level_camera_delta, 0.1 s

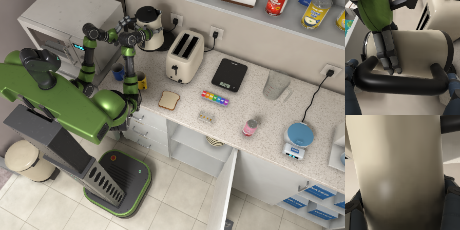R -156 1107 1169, 9 42 90, -99 -7 13, 126, tips 0 -79 143, 12 77 144, -12 78 143. L -258 1118 1146, 91 8 41, -7 100 -4, 126, tips 0 96 131, 12 -92 136, -12 -93 134. Camera 2430, -1 88 47, 100 1 0

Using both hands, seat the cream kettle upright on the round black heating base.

R493533553500493499498t500527508i500480506m500481507 L497533548500493499500t500494504i500500500m500501500
